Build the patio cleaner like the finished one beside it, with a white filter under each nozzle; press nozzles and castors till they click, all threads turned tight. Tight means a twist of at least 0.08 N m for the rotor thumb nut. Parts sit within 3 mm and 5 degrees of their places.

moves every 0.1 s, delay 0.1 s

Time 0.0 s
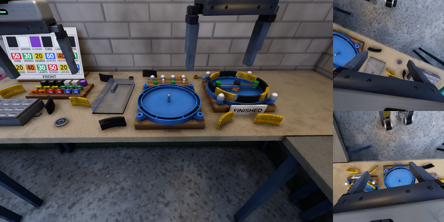C539 R526527316500600500402500479110e590486286 L433535324500600500402500479110e401492260

hold
R500497500 L500497500
R500490500e500491500 L500490500e500491500
R500482500e500482500 L500482500e500482500
R500478500e500477500 L500478500e500478500
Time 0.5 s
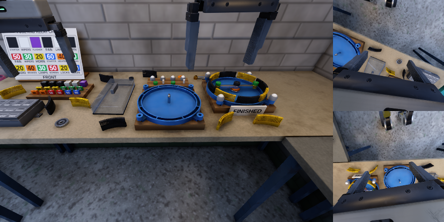C539 R526526316500600500402500479110e590487286 L433534324500600500402500479110e401493260

R500480500e500479500 L500480500e500479500
R500485500e501483500 L500486500e499483500
L500494500
hold
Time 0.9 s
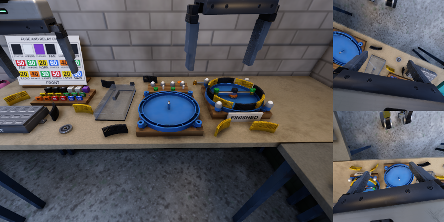C539 R526527316500600500402500479110e590486286 L433535324500600500402500479110e401492260

hold
hold
hold
R504506504500505500500 L506506497
R511516509500513500460 L515516494500499500460
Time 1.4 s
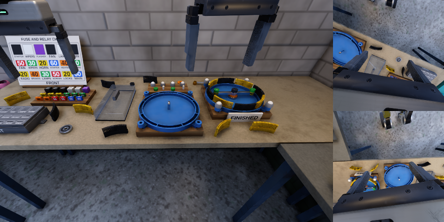C539 R526527316500600500402500479110e590486286 L433535324500600500402500479110e401492260

R524536521500527500460 L533536487500498500460
R537554531500541500460e523521501 L550554480500497500460e504505509
R545565537500550500460e526531504 L560565475500496500487e513504517
R547568539500553500469e526543509 L562568473500496500500e521506524
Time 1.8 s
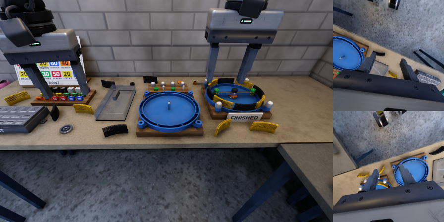C539 R535541325500600500401500516055e597492287 L446549319500600500403500476068e401494262

R547570540500554500500e523550511 L554568476500496500500e526511529
R547569541500554500500e518547509 L542564482e526515529
R547561541501555500500e511537507 L524547490500498499500e518514521
R548550541501555499500 L510529496e509510511
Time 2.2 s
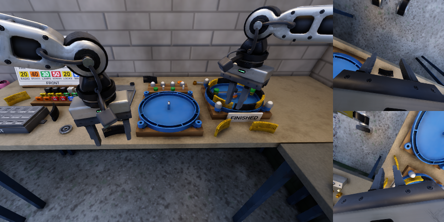C539 R555571341500600499442501581024e606510291 L468578309499600500404499471064e411498273

R548530541501555499500e499520508 L502513499
R547512541501553499500
R542502537501549500500
R535499531501541500500
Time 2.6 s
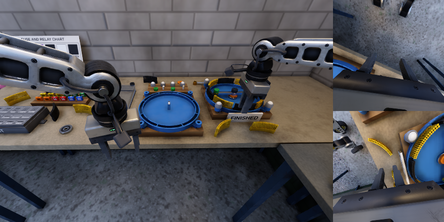C539 R575586358500600499518501598024e606520295 L471586308500600500404500470064e413500276

R521498520501526500500
R509498510501512500500
hold
R500499501
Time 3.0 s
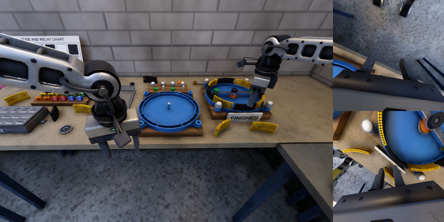C539 R585586367500600500556500583024e602521298 L471586308500600500404500470064e413500276

hold
R500500500500500500500
B501500501
B505500507
B513500519
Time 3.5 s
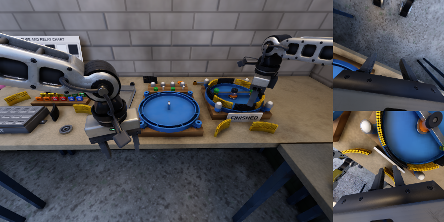C539 R585585368500600500557500582024e602521298 L471586308500600500404500470064e413500276

R499500502 B522501533
L498501501 B531501546
R498500502 B538502557
R498500501 B544503566
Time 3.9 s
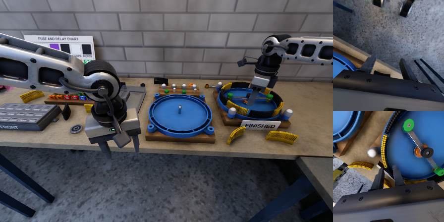C539 R585585368500600500557500582024e602521298 L470585308500600500404500470064e413500276

B548503572
B551503576
B551503576
B550504574
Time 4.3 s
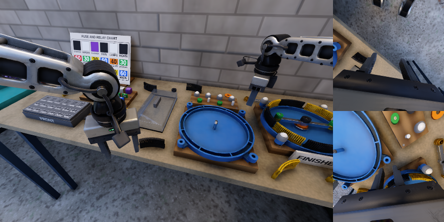C539 R585585368500600500557500582024e602521298 L470586308500600500404500470064e413500276

L499500499 B546504569
B541503562
B534502552
B527501541
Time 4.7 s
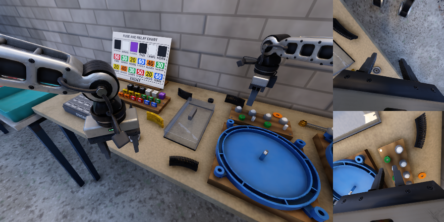C539 R585585368500600500557500582024e602521298 L470586308500600500404500470064e413500276

R501500499 L501499500 B518500528
B509500513
R503499498 L502499499 B508500497
R502499498 B519500480
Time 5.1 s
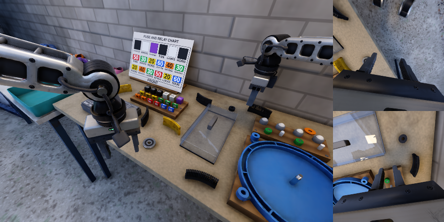C539 R585586368500600500557500582024e602521298 L470586308500600500404500470064e413500276

L501501501 B535499465
R501503503 B547498456
B549498454
R501500499 L501500500 B541498461
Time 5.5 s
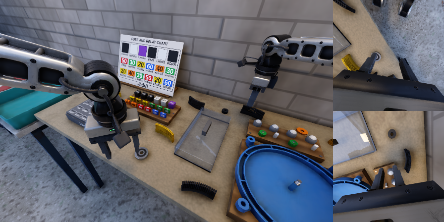C539 R585585368500600500557500582024e602521298 L471586308500600500404500470064e413500276

B526499475
hold
R499498499 L499499498
hold
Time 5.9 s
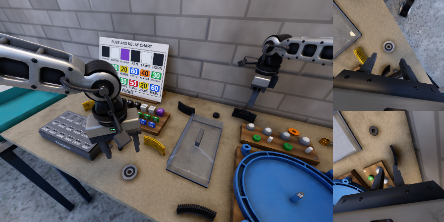C539 R585586367500600500557500582024e602521297 L471586308500600500404500470064e413500276

hold
hold
hold
hold
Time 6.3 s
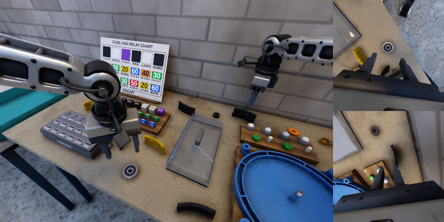C539 R585585368500600500557500582024e602521298 L471586308500600500404500470064e413500276

R504501507 L502507500
R509503514 L503517501500501500500
R510510517500501500500 L502536501
R509516515 L501551500
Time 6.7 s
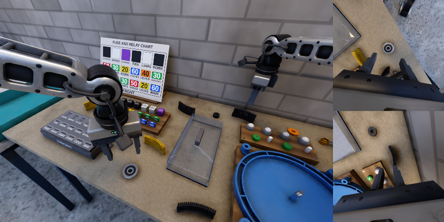C539 R587586371500600500557500582024e600522300 L471589308500600500404500471064e414502278

R506513510 L500553499e511526516
L500543500e510521512
L499525500
L499510499
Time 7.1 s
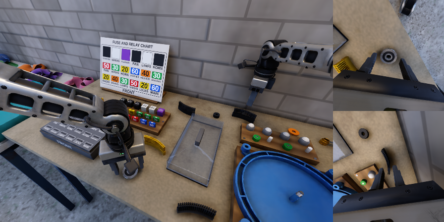C539 R590591375500600500558500582024e596525304 L471609308500600500404500471064e418512284

L500502500
L500500500500500500460
L500500500500500500460
L500500500500500500460
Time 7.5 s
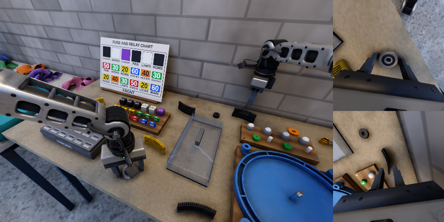C539 R590590375500600500558500582024e596525304 L471612308500600500404500471049e418514284

L500500500500500500490
L500500500500500500490
L500500500500500500490
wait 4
R499508500 L500493500
R498517500500499500500 L501483500
R498531500 L504464501500499500500
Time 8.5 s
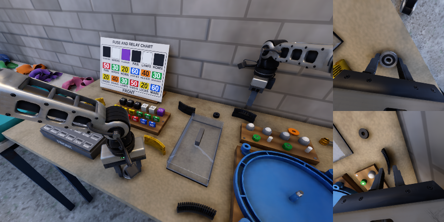C539 R590591375500600500558500582024e596526304 L471611308500600500404500471047e418513284

R499539500 L510447502500498500500
R500531500 L528445506500495500500e516473495
R501515500500500500476 L547455509500492500500e536480505
R501505500 L561474512500490500500e551493513
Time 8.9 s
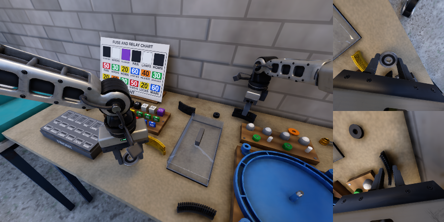C539 R589605375500600500557500582024e594532305 L477592309500600501405500468047e419504281

L564490513500489500500e557503514
R500501500 L555499510500491500500
L542500508501493499500
L523500505501496499500
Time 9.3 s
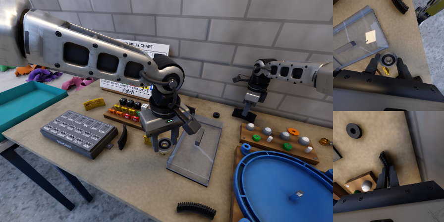C539 R589606375500600500557500582008e594532305 L502585314499600500411499454047e441503286

L508500502
L501500501
hold
hold
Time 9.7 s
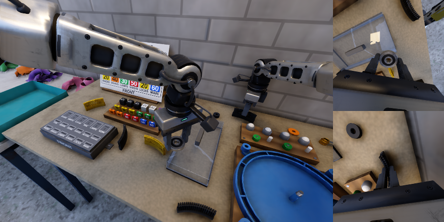C539 R589606375500600500557500582008e594532305 L508585316500600501413500451047e446505287

R500494500
R500485499
R500464497
R501447490500499500500
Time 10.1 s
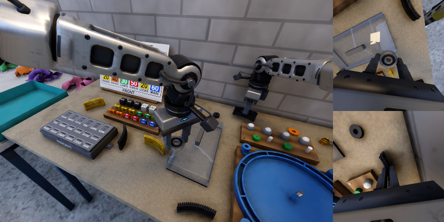C539 R589601374500600500557500582008e595531305 L508585315500600501413500451047e446505287

R502445473500497500500
R503455454500496500500e540476461
R505473440499494500500
R505489432499494500500
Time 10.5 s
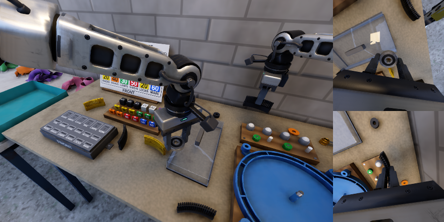C539 R590580361500600501553499585008e607520294 L508585316500600501413500451047e446505287

R505498430499494500500
R505500430499493501500
R505501432499493501500
R505501438499494500500
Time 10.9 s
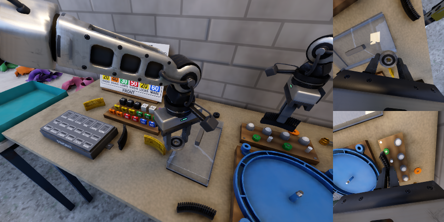C539 R593579332500600501544499590008e624528270 L508585316500600501413500451047e446505287

R503501456
R502501475498498500500
R501501490
hold
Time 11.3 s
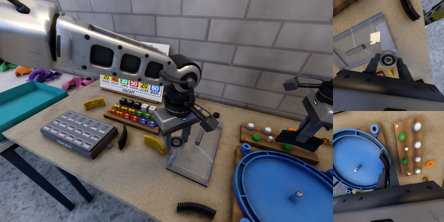C539 R594579316500600500540500592008e628539254 L508585316500600501413500451047e446505287

R500500499
hold
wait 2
R501508500
R501518500501499500500
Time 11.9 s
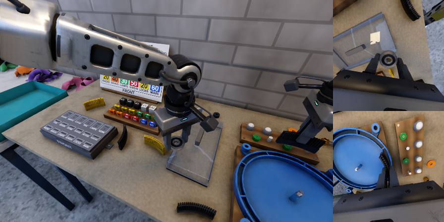C539 R594579315500600500540500592008e628539254 L508585316500600501413500451047e446505287

R501528500
R500532500
R500527500
R500516500
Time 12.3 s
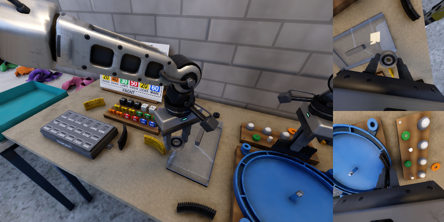C539 R594590315500600500539500592008e629540252 L508585316500600501413500451047e446505287

R500507500
hold
hold
hold
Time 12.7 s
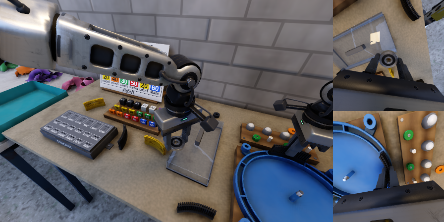C539 R594594315500600500539500592008e629540252 L508585316500600501413500451047e446505287

R500504500
R500507500
R500506500
R500503501500500500510
R500501501500500500509
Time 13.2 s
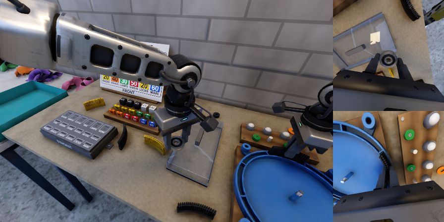C539 R594596315500600500539500592008e629540252 L508585316500600501413500451047e446505287

R500500500
hold
R500498500
R500492500
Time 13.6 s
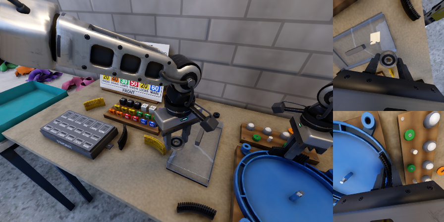C539 R594596315500600500539500592017e629540252 L508585316500600501413500451047e446505287

R501484500
R505477504500497500500
R511474511500493500536
R525483525499484500500
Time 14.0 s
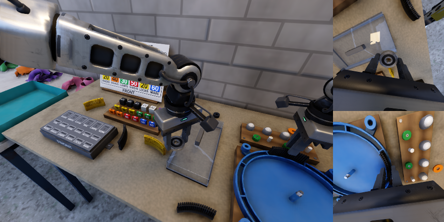C539 R595590316500600501538499593017e629540252 L508585316500600501413500451047e446505287

R539494537499475499500
R548500545500470499500
R550500547501468500500
R549500547500469500500e487480537
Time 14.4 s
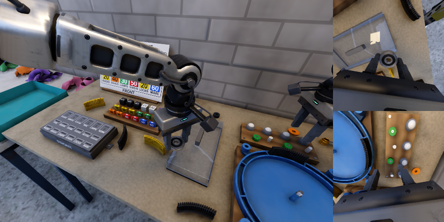C539 R609586330500600500507500600053e627535260 L508585316500600501413500451047e446505287

R547502545500470499500e482479542
R541513538501475499500e480485542
R533526530501480499500e479497537
R520529518501488499500
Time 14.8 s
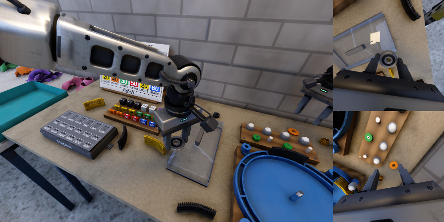C539 R628588348499600499465500594053e620527277 L508585315500600501413500451047e446505287

R509525508501495499500
R503515502
hold
R500501500
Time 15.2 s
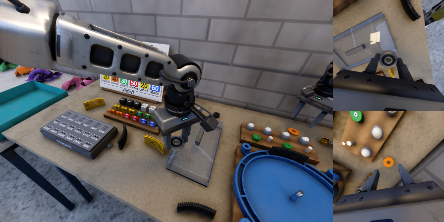C539 R634597353500600500455500589053e616529285 L508585316500600501413500451047e446505287

hold
hold
R500506500
R500515500500499500500
R500527499
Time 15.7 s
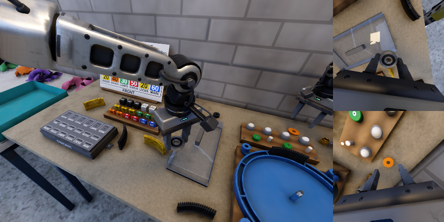C539 R634599353500600500455500589053e616529285 L508585316500600501413500451047e446505287

R500536500
R501529500
R500515500
R500504500
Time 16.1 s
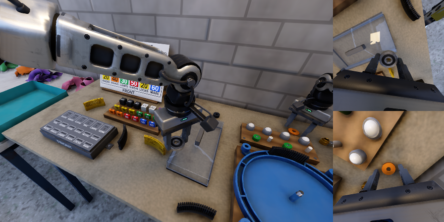C539 R634611353500600500454500589053e614534287 L508585315500600501413500451047e446505287

hold
hold
R500500500499500500460
R500500500499500500460
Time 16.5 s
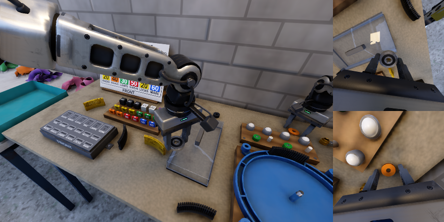C539 R634612353500600500454500589053e614534288 L508585316500600501413500451047e446505287

R500500500500500500460
R500500500500500500490
R500500500500500500490
R500500500500500500490
hold
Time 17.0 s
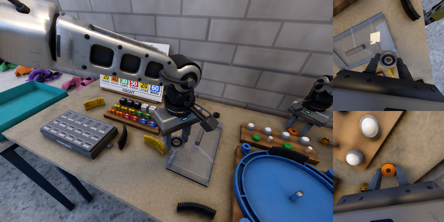C539 R634612353500600500454500589037e613535288 L508585316500600501413500451047e446505287

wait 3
R500493500
R500483499
R496464499
R490449497500501500500
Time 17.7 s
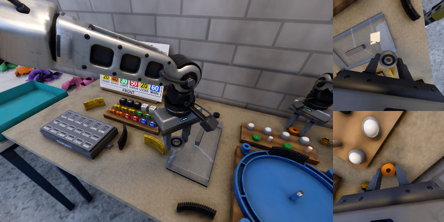C539 R634609353500600500455500589037e614533287 L508585316500600501413500451047e446505287

R473446491500503500500
R455456485500504500500
R441474482499504500500
R435490480499505500500e507499485
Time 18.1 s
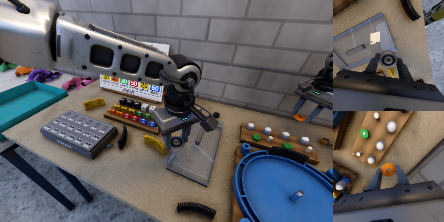C539 R623588350500600501458499591037e620527278 L508585316500600501413500451047e446505287

R432498479499505500500e503497493
R431501478500505501500e500496499
R431501478499505501500
R432501478499505501500
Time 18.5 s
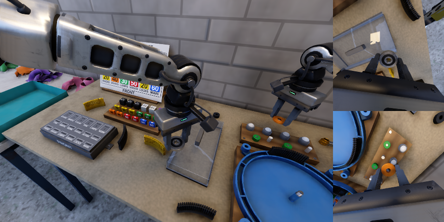C539 R595585341501600501464500593037e622527274 L508585316500600501413500451047e446505287

R435502479499505501500
R442502481499505501500
R460501487
R479502492
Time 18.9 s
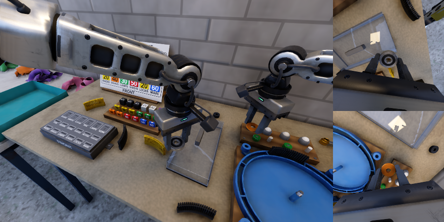C539 R569585332501600500471500596037e618523280 L508585316500600501413500451047e446505287

R492501497500501501500
hold
hold
hold
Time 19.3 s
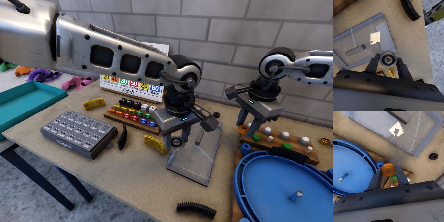C539 R563586330500600500473500596037e617523282 L508585316500600501413500451047e446505287

R500501500 B501500496
B503500482
B507500464
L502500500 B511499448
R501500500 B513499440
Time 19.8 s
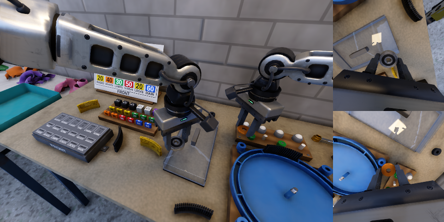C539 R564586330501600500473500596037e617523282 L508585316500600501413501451047e446505287

R501500500 B513499439
B512500446
B509500460
B504500479
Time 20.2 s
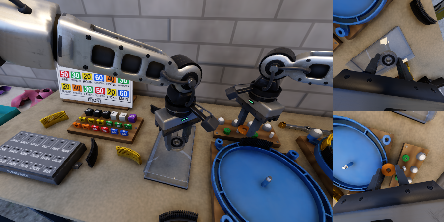C539 R564586330500600500473500596037e617523282 L508585316500600501413500451047e446505287

L499499500 B501500490
R499500500 B500500487
R499500500 L499499500 B500500474
L501500500 B500500460
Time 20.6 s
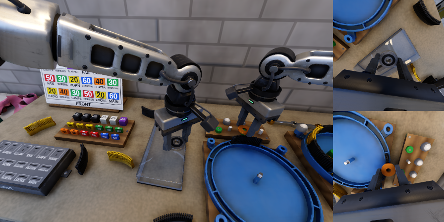C539 R564586330501600500473500596037e617523282 L508585316500600501413501451047e447505287

R502500499 B501500448
B501500438
B502500431
B502500426
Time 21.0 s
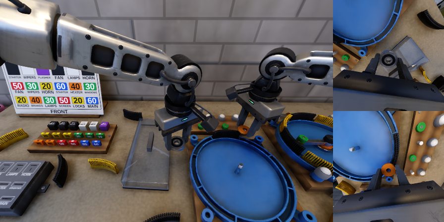C539 R564586330500600500473500596037e617523282 L508585315500600501413500451047e447505287

B501500424
B501500424
B501500427
B501500433
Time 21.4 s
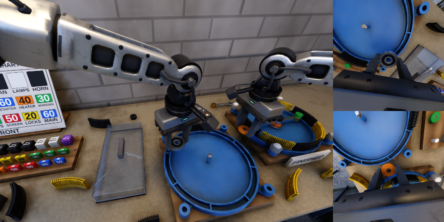C539 R564586330500600500473500596037e617523282 L508585316500600501413500451047e447505287

B501500441
B501500451
B501500463
R499500500 B501500476
